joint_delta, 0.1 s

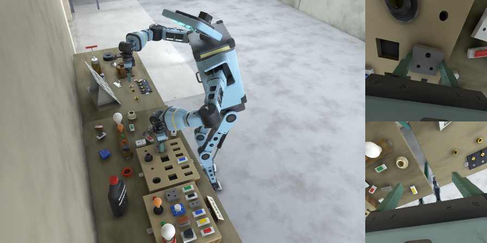R joints 115 16 -94 72 -82 91 -124, 559 -78 267, 1 0 -100, 0 -100 0, 110. L joints 81 77 -85 109 78 -73 46, 390 435 75, 0 1 -100, 22 -97 -1, 60. Torso joints 480. Base. Camera 368 1680 1258, -7 -77 -63, -99 11 -2

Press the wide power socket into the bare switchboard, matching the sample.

R500499500498500500499500 L489494496490493513500490
